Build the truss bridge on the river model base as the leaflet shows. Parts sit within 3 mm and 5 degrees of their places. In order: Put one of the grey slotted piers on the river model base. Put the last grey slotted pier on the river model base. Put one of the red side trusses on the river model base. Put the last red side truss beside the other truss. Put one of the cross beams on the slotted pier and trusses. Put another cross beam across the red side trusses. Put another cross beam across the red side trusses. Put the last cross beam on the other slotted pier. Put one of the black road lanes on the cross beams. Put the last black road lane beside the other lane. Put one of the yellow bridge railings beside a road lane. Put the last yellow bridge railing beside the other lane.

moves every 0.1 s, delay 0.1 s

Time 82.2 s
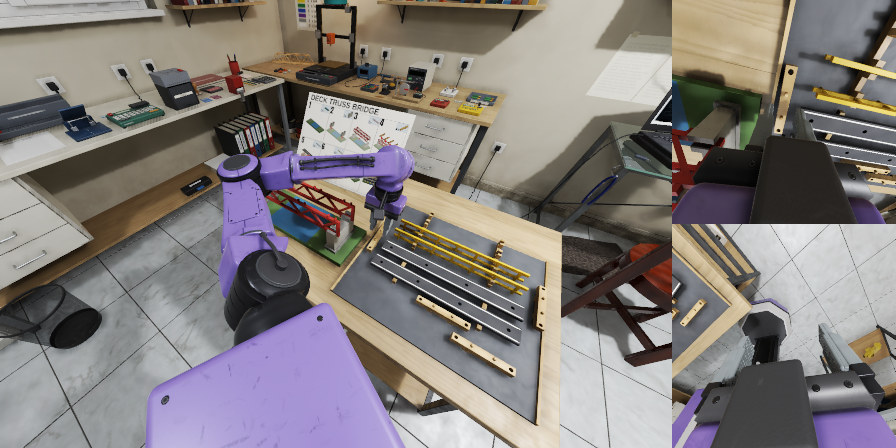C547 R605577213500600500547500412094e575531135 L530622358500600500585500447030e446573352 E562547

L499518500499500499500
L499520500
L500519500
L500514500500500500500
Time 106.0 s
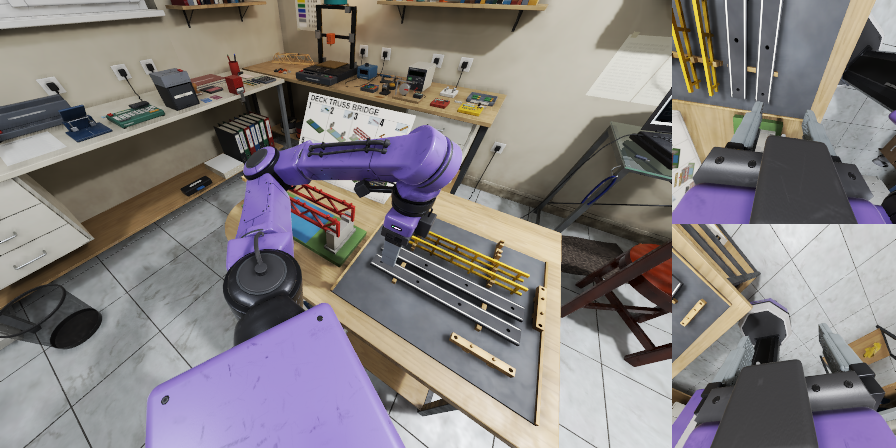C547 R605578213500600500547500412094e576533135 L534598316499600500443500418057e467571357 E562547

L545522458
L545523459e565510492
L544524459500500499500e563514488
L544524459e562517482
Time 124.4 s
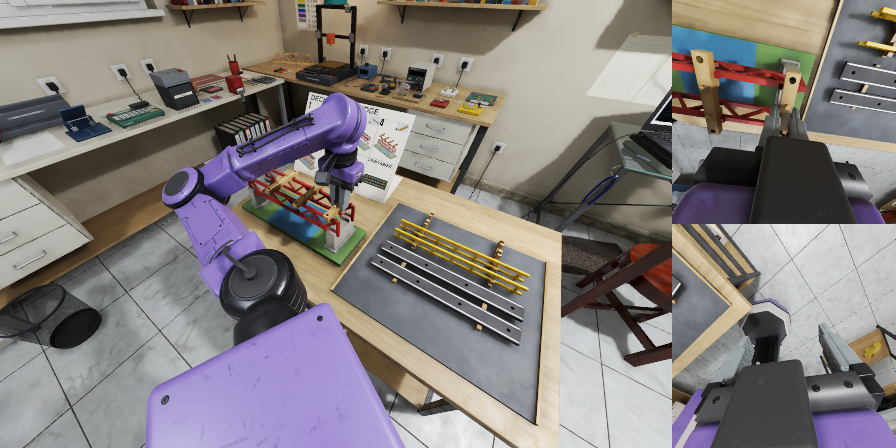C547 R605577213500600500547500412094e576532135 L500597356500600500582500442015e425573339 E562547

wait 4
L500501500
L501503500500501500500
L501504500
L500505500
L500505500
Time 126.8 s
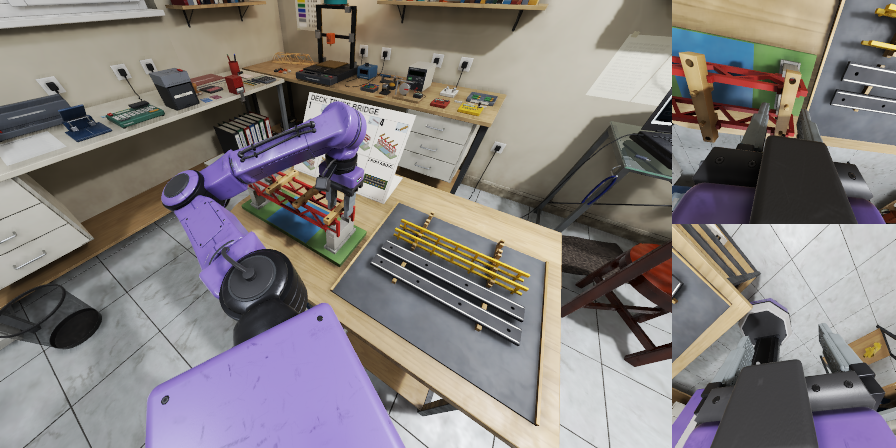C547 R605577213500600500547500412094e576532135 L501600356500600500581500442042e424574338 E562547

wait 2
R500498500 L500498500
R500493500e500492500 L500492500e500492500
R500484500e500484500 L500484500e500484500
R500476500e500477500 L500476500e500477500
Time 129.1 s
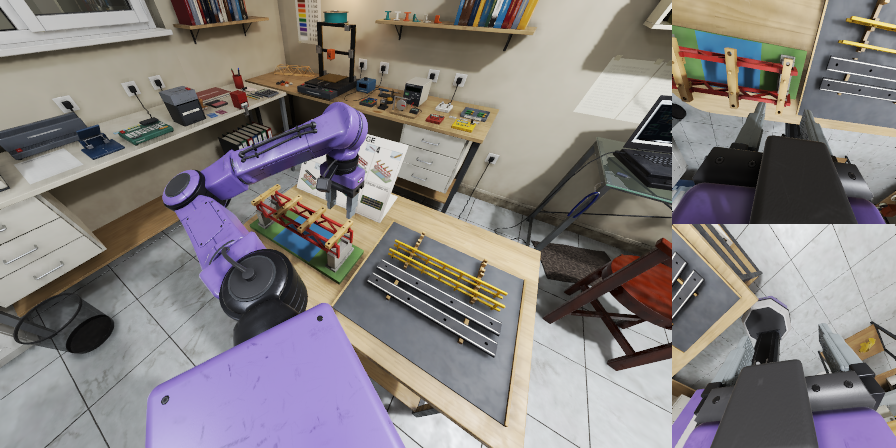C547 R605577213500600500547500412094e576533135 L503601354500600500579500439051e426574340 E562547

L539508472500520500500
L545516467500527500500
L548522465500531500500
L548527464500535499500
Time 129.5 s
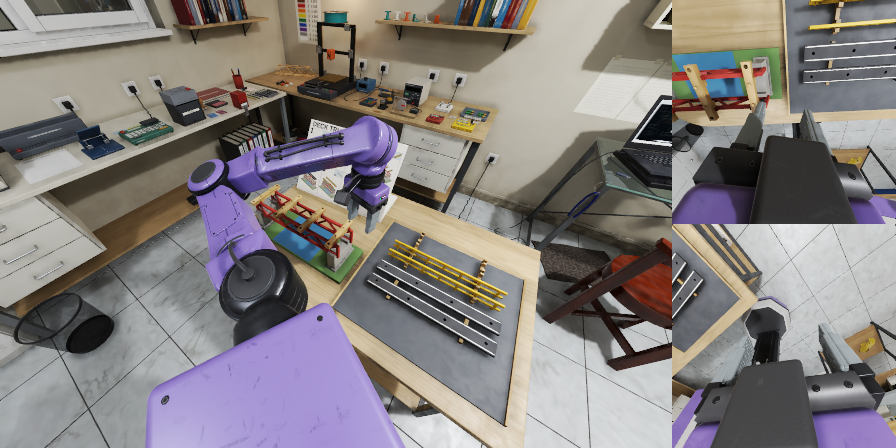C547 R605577213500600500547500412094e576533135 L518605344499600500558501419051e438572348 E562547

L548530465500537499500
L547533465500538499500
L547535466500538499500
L545538467499538499500
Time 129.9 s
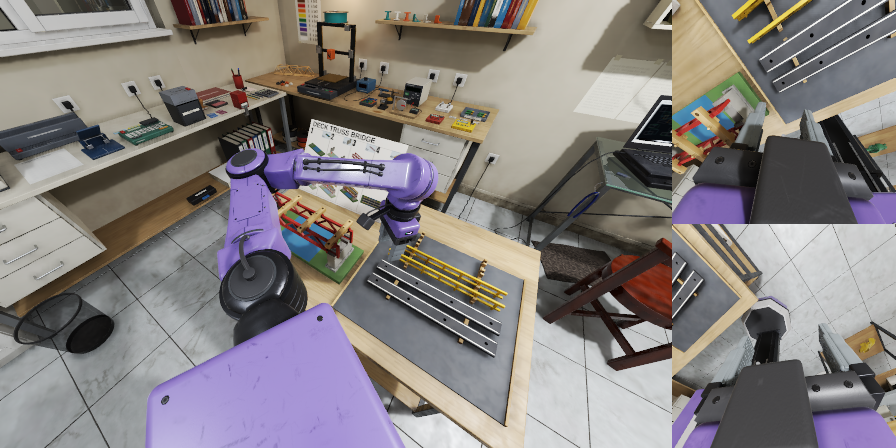C547 R605577213500600500547500412094e576533135 L536617331499600501515501401051e457571356 E562547

L544540468499538499500e555509508
Re500502500 L542542469500537499500e554515504
L541543470500535499500e552521500
L537543473500531499500
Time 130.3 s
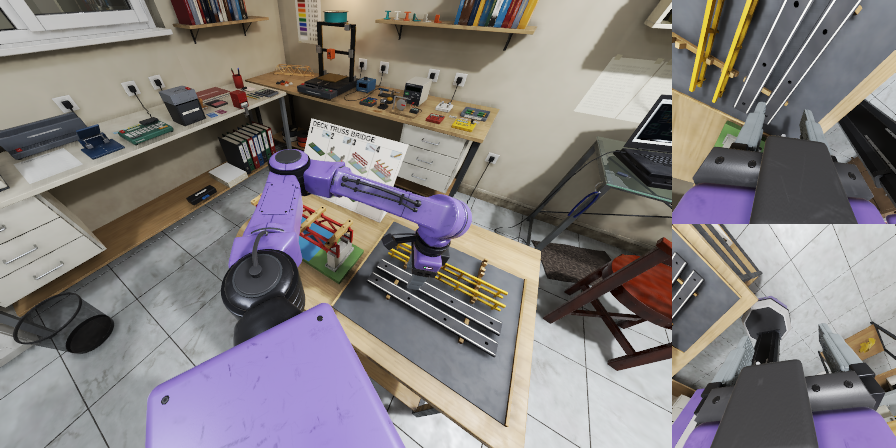C547 R605577213500600500547500412094e576533135 L551632320499600501469500405051e477574357 E562547

L532542476499526499500
L523536483499519498500
L514528490500511498500
L507518496500506499500
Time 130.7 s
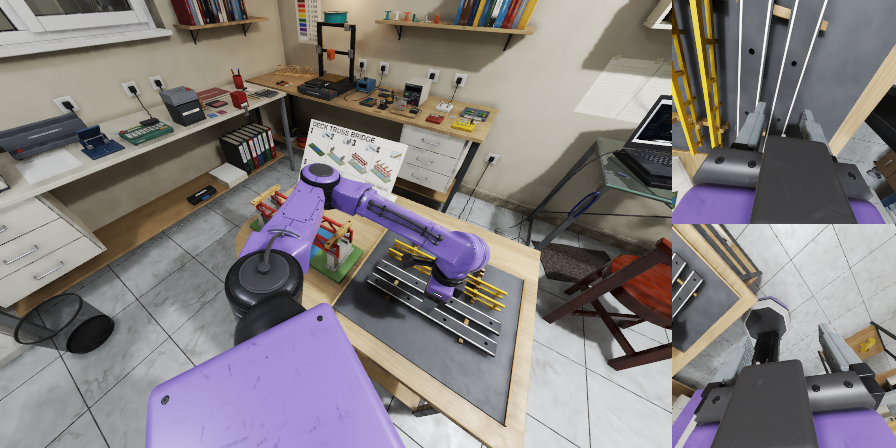C547 R605578213500600500547500412094e576533135 L560644313499600500447499415051e488580356 E562547

L503510499
hold
hold
hold
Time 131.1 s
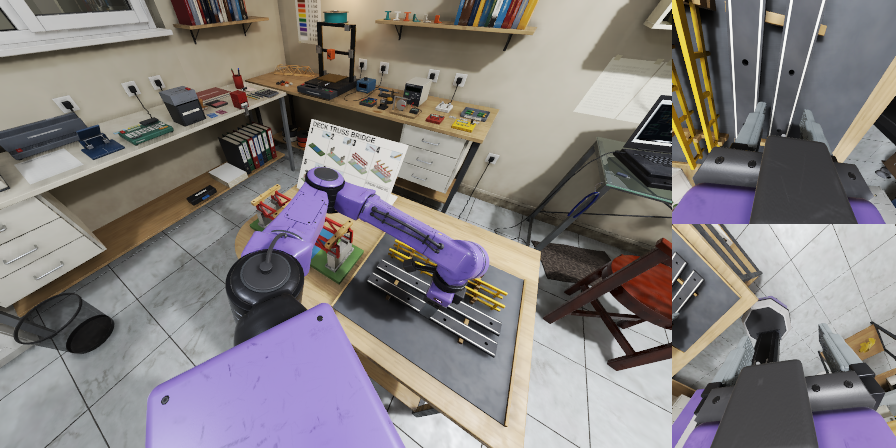C547 R605577213500600500547500412094e576533135 L561648313500600500444500417051e490582355 E562547

L500500500
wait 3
L500508499500500499500
L500516499
L500521499e500512498
R500500500 L500520500
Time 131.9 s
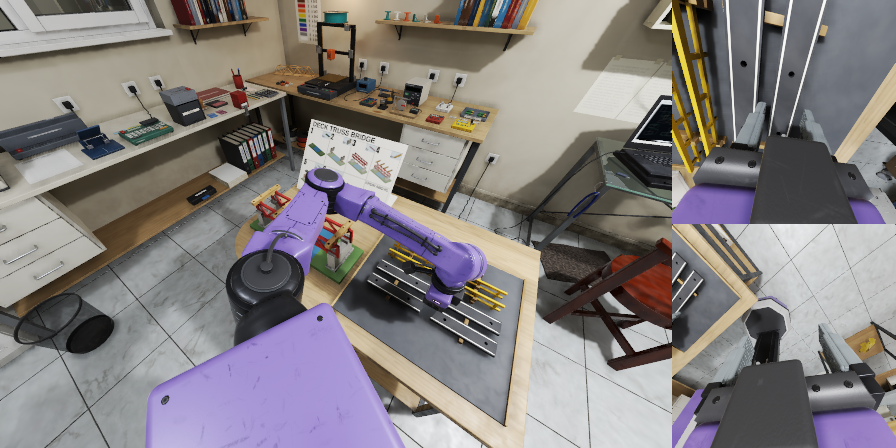C547 R605577213500600500547500412094e576533135 L561652313500600500444500417051e490585355 E562547

L500513500
hold
L500501500
hold
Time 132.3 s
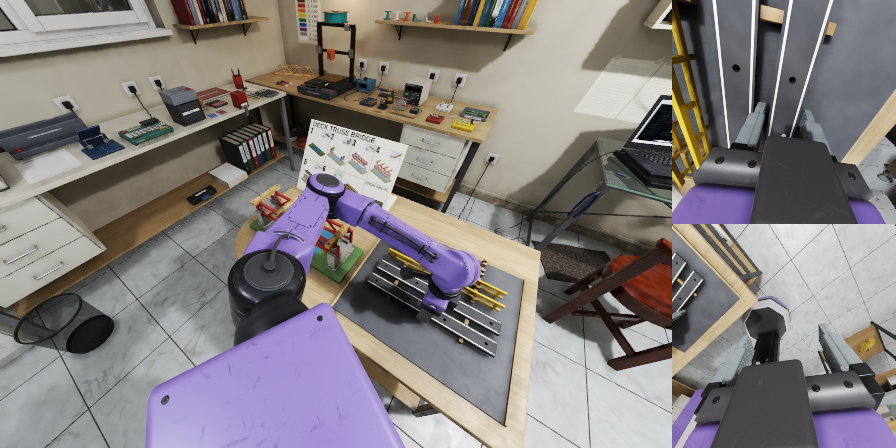C547 R605578213500600500547500412094e576533135 L561656312500600500444500417051e490586354 E562547

hold
L500500500500500500460
L500500500500500500460
L500500500500500500460
L500500500500500500490
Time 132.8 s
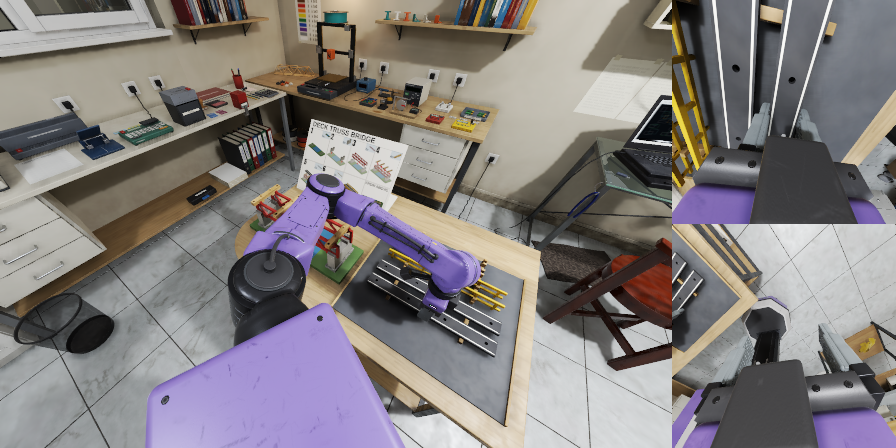C547 R605578213500600500547500412094e576533135 L562656313500600500444500417039e490587354 E562547

L500500500500500500490
L500500500500500500490
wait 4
L500491500
L499480500
L497467502
L494457504e492483504
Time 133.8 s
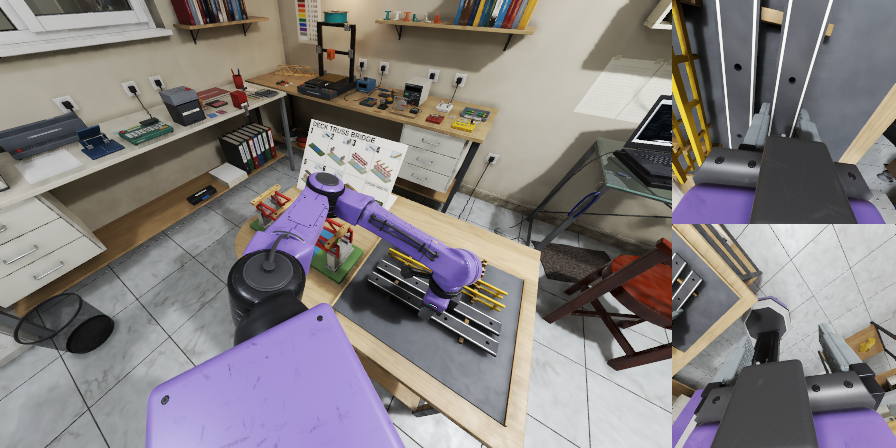C547 R605578213500600500547500412094e576533135 L561653312501600500444500417039e490585355 E562547

L489449509e485480505
L483446514e477477506
L475448520e467477506
L468452524e460482504
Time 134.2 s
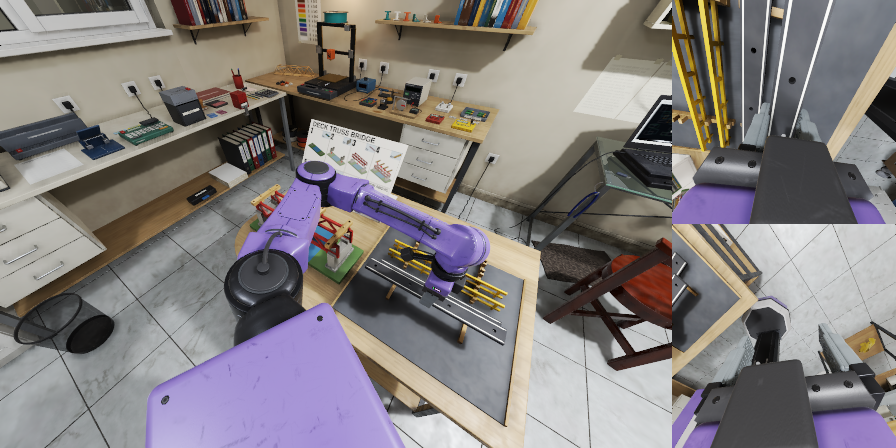C547 R605577213500600500547500412094e576533135 L557634316501600500444501417039e481576357 E562547

L463457529
L459463532
L456470535
L454474536
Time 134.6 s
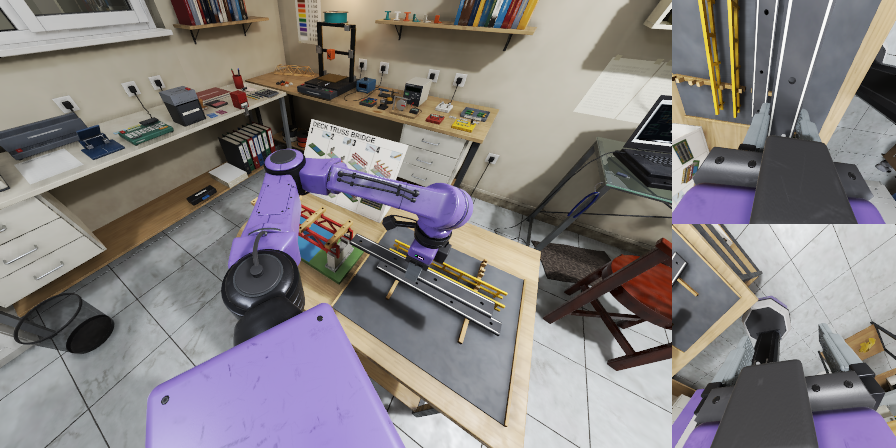C547 R605577213500600500547500412094e576533135 L543619327501600500444501417039e462571357 E562547

L452479538
L451483538
L451487539
L451490539
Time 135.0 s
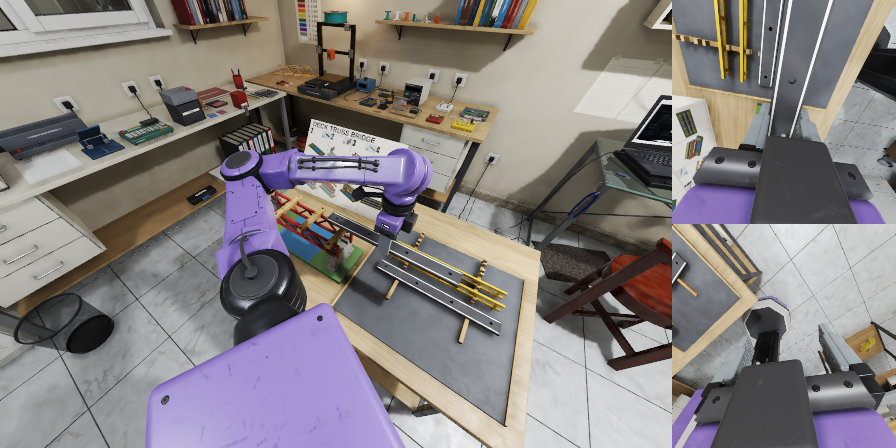C547 R605577213500600500547500412094e576533135 L526611340501600500444501417039e442572350 E562547

L450493540
L450495540e458504472
L449497540500499501500e462504470
L449500541e467506471
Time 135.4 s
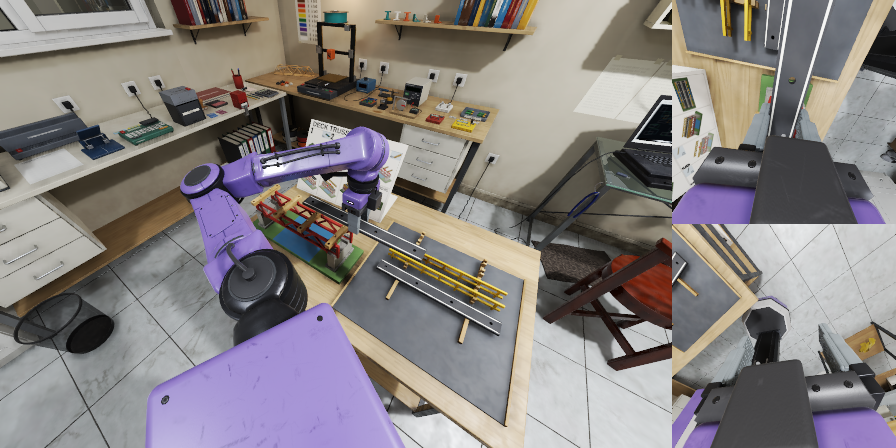C547 R605577213500600500547500412094e576533135 L509609354501600500444500417039e426574340 E562547

L449502541
L449505540
L449507540
L450510539
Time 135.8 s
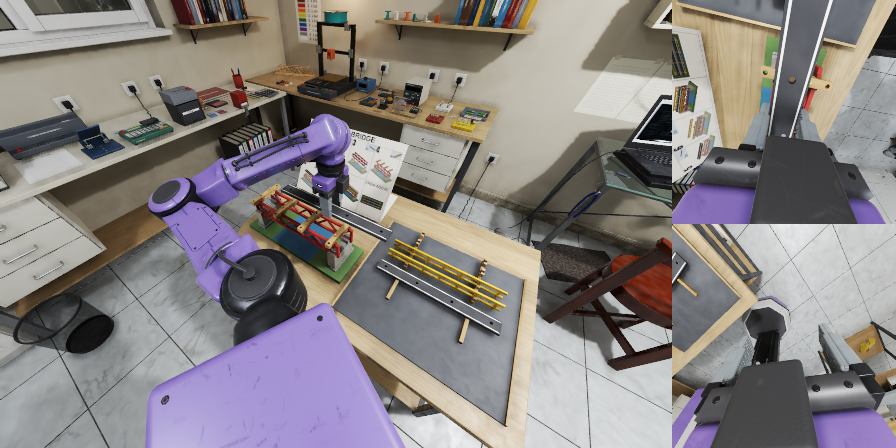C547 R605577213500600500547500412094e576533135 L490609368501600499444500417039e417577330 E562547

L454513536
L461516531
L472517522
L484516513
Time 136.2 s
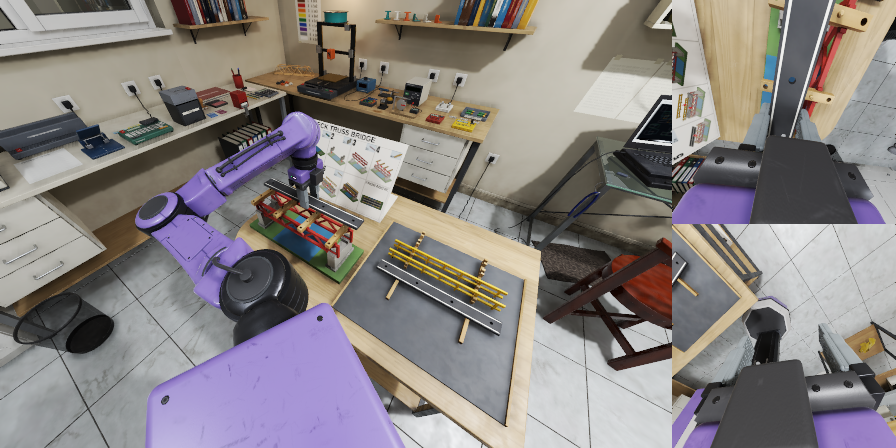C547 R605577213500600500547500412094e576533135 L475614380501600499444500417039e414582326 E562547

L492512506
L497507503
L499503501
hold
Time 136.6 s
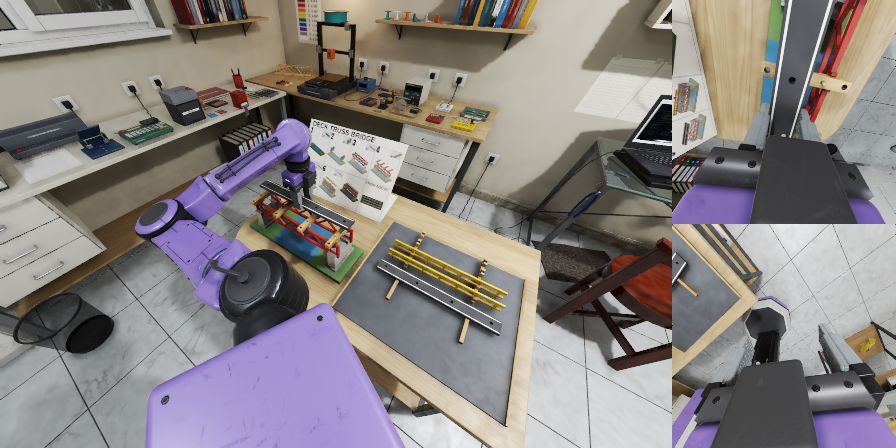C547 R605577213500600500547500412094e576533135 L472618383500600500444500417039e414583325 E562547

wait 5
L500500500
L500501500
L500502500500501500500
L500504500e501507499
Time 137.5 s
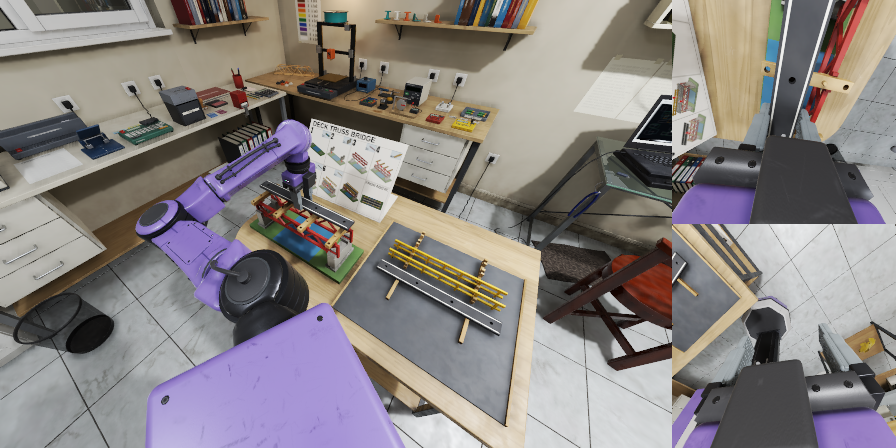C547 R605577213500600500547500412094e576533135 L472619383500600500444500417039e414583325 E562547

L500504500501501500500e501507499
L500505500
L500505500
L500505499
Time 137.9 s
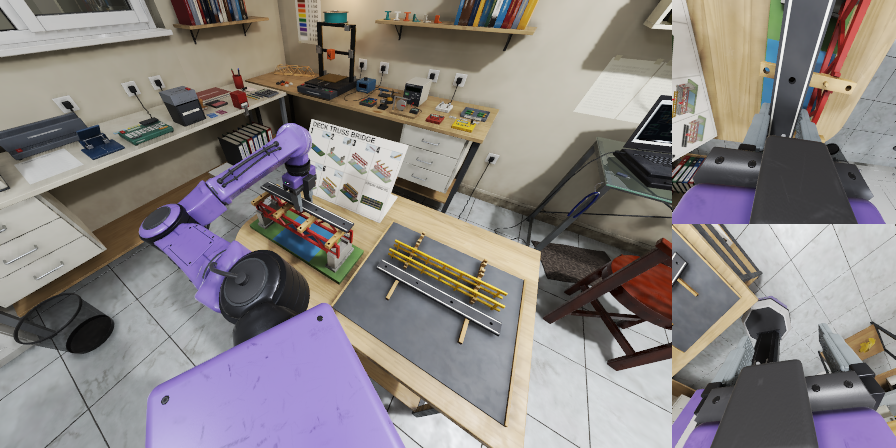C547 R605577213500600500547500412094e576533135 L472621383500600501443501418039e414586324 E562547

L500505500
L500504500
L500503500
L500502500500500500500
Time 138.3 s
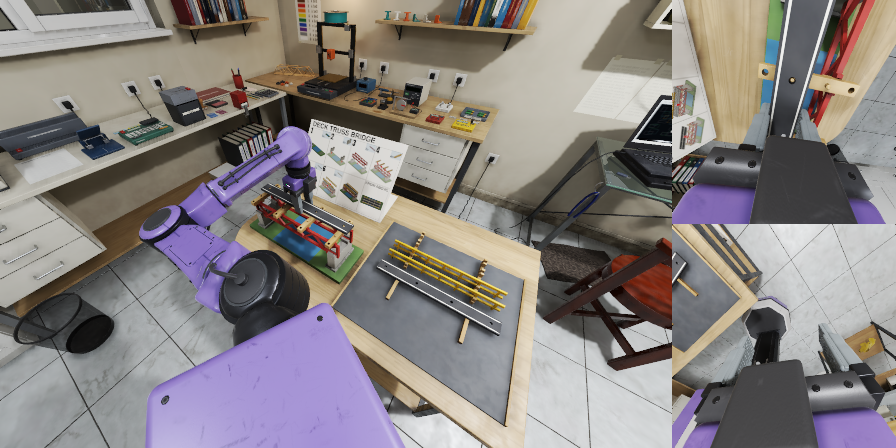C547 R605577213500600500547500412094e576533135 L472623383501600500443501418039e414586324 E562547

hold
hold
L500501500500500500515
L500500500
hold
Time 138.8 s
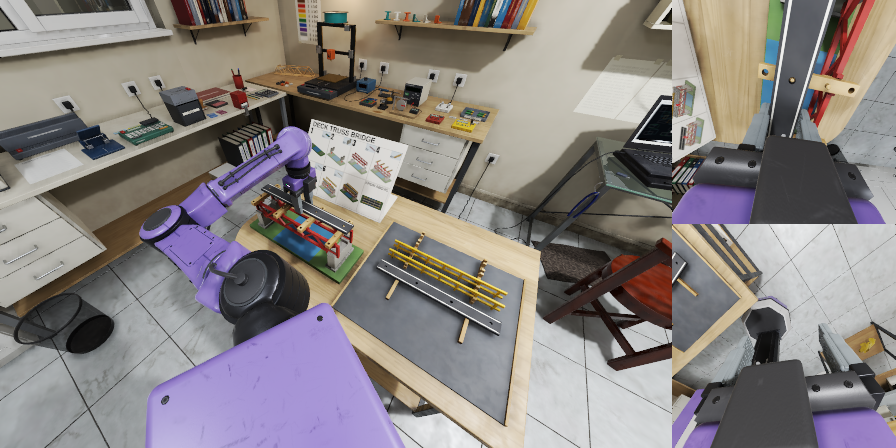C547 R605577213500600500547500412094e576533135 L472623383500600500443500418053e414586324 E562547

hold
hold
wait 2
L503492498
L508484495
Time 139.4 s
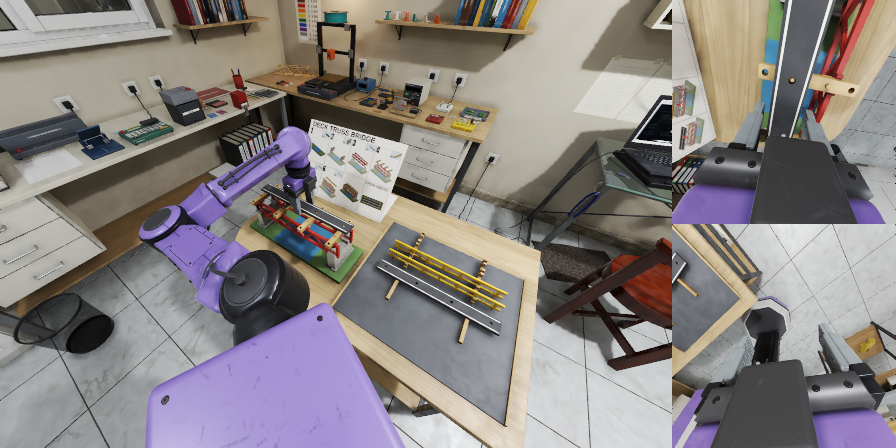C547 R605577213500600500547500412094e576533135 L472623383501600500443500418054e414586324 E562547

L520477488
L532476481
L545480474
L552487469
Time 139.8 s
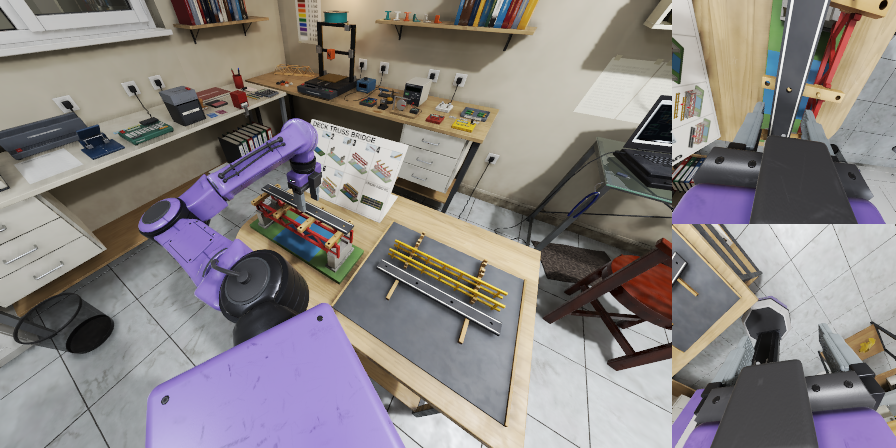C547 R605577213500600500547500412094e576533135 L480615378501600501443501418054e416580329 E562547

L556495466
L557501466
L557506466
L556511466
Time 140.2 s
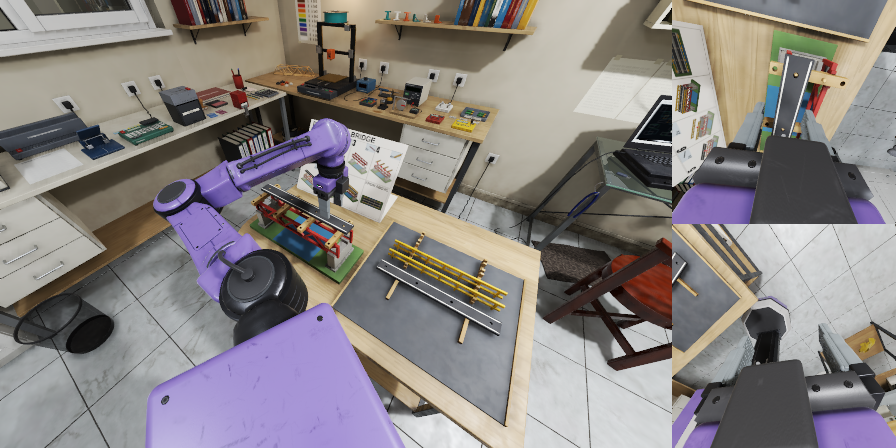C547 R605577213500600500547500412094e576533135 L500613366500600501443500418054e425576338 E562547

L556515466
L555518467
L555520467
L555521468
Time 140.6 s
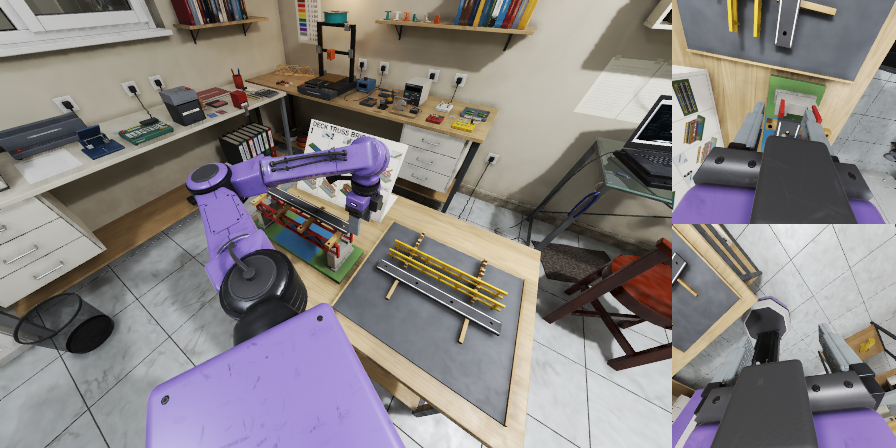C547 R605577213500600500547500412094e576533135 L518618356500600500443500418054e435574346 E562547

L554523468
L554525468
L553527469
L553528469
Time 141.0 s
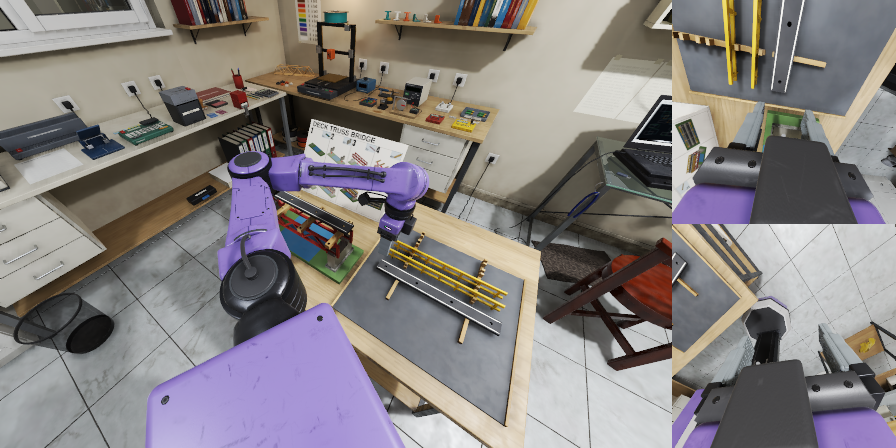C547 R605577213500600500547500412094e576533135 L540627343499600500443500418054e460572356 E562547

L552530470
L551531470
Re500500500 L548531472e556510496
L543530475e550514493
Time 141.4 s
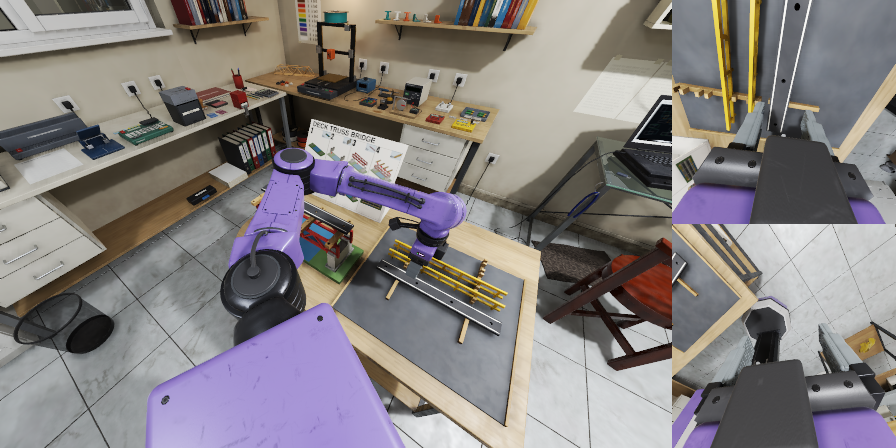C547 R605577213500600500547500412094e576533135 L558638332499600500443500418054e482573357 E562547

L533525482
L522520489
L512513495
L506508498
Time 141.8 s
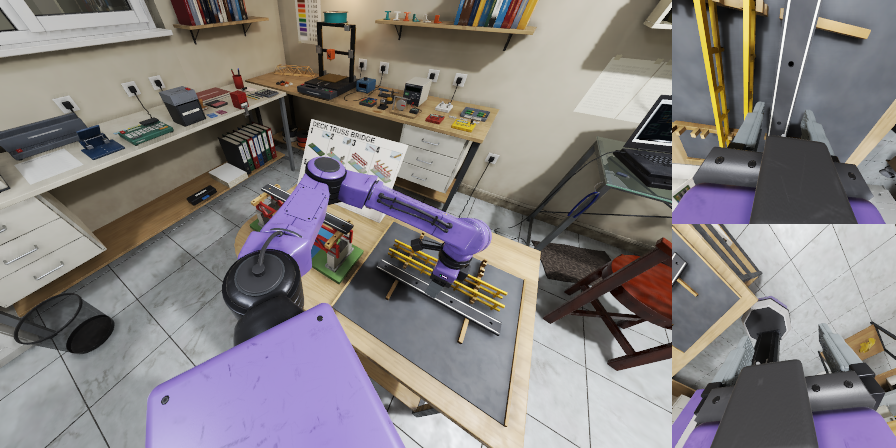C547 R605577213500600500547500412094e576533135 L569647325500600500443500418054e493577355 E562547

hold
hold
hold
hold
hold
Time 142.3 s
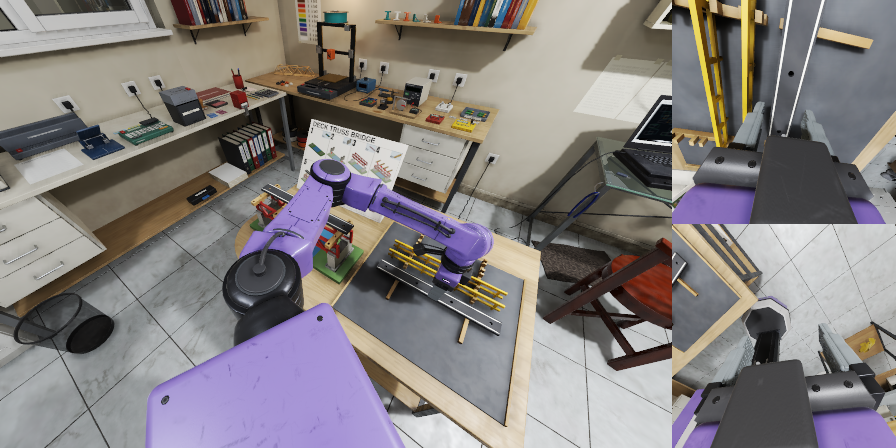C547 R605577213500600500547500412094e576533135 L570648325500600500443501418054e493577355 E562547

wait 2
L499507500
L499513500500500501500
L499517500
L500515500
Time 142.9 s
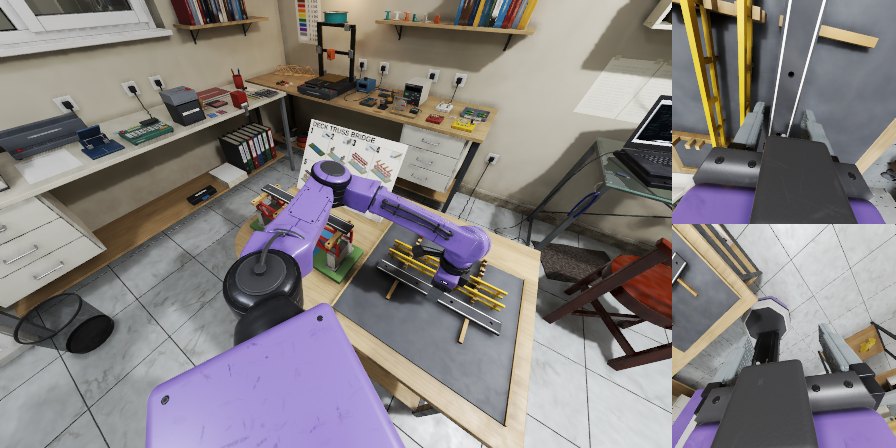C547 R605577213500600500547500412094e576533135 L570652325500600500443500418054e494578355 E562547

L500510500
hold
hold
hold
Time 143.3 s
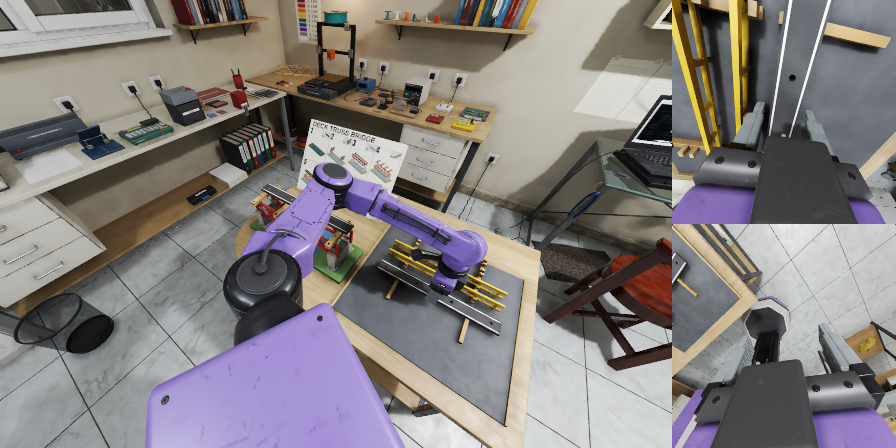C547 R605577213500600500547500412094e576533135 L570654325500600500443500418054e494579354 E562547

L500500500500500500460
L500500500500500500460
L500500500500500500460
L500499499500500500490
L500499499500499500490
L500499500500500500490
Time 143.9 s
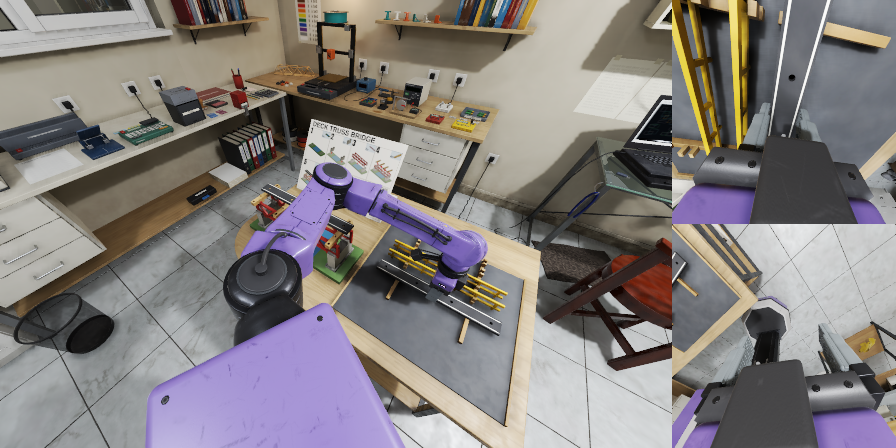C547 R605577213500600500547500412094e576533135 L570654325500600500443500418039e494579354 E562547

L500500500
hold
hold
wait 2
L500490500
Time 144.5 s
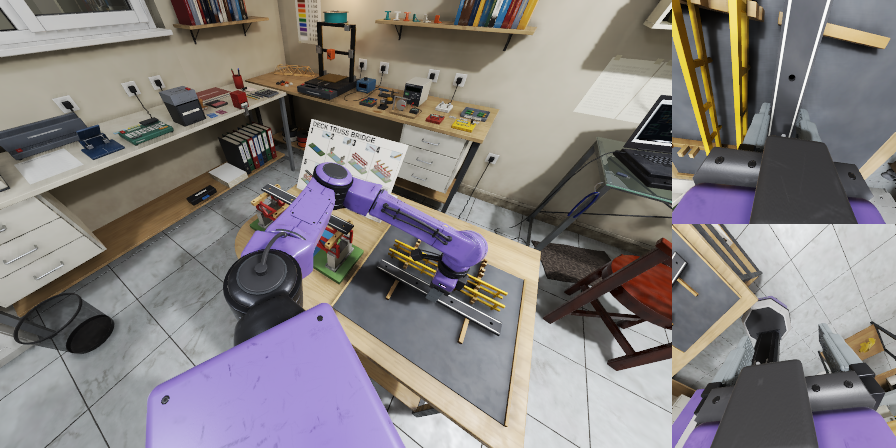C547 R605577213500600500547500412094e576533135 L570654325500600500443500418039e494579354 E562547

L499479500
L497465502e492489503
L493456503
L486448507
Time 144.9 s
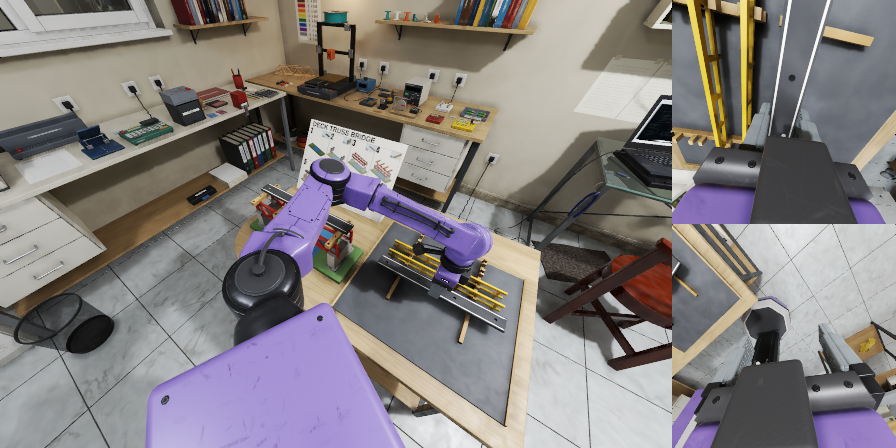C547 R605577213500600500547500412094e576533135 L569644326500600500443500418039e492575355 E562547

L478444510
L469445514
L462449517e459485504
L456456521500499501500e451494503
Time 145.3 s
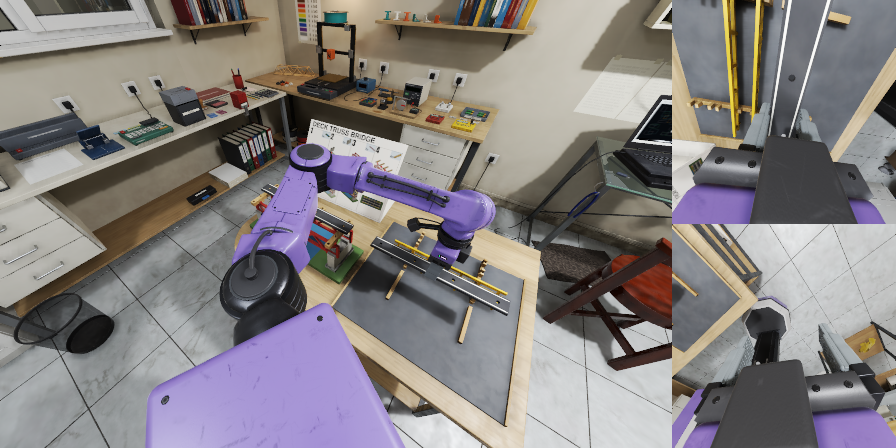C547 R605577213500600500547500412094e576533135 L559624330500600500443501418039e480568357 E562547

L452462523
L449468525
L447472526
L444476526
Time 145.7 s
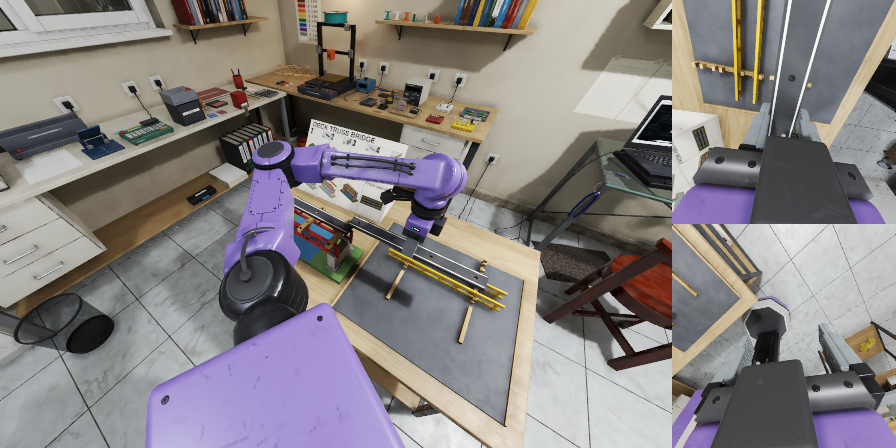C547 R605578213500600500547500412094e576533135 L542612338501600500444501417039e460568356 E562547

L443480527
L442485527
L441488528
L441491528
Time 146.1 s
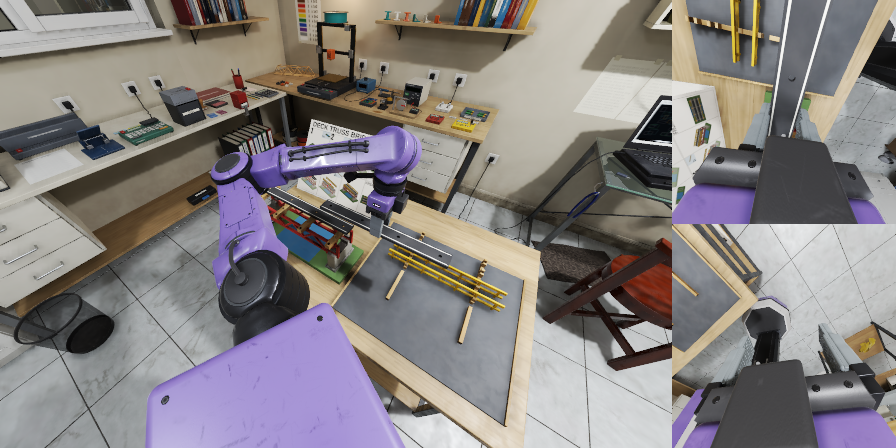C547 R605578213500600500547500412094e576533135 L521606348501600500444501417039e440573349 E562547

L440494528
L440497528500499501500
L440500528
L440503529e465512464
